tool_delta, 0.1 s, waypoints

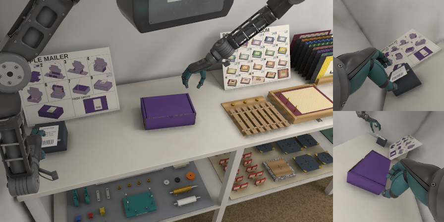R 146 780 1072, -15 98 -11, -98 -16 -11, 41, tips 15 19 124, 21 75 126, 4 75 125, -12 76 122. L -443 792 699, -16 69 70, 16 72 -68, 60, tips 15 -5 125, 24 -81 126, 6 -80 125, -10 -41 66. Base. Camera 908, 2 66 75, 100 -3 0

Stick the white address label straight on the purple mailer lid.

R500501500500500500499t500500500i500500500m500500500 L500507509500501501474t500486500i500512500m500512500r500500500 B500500500
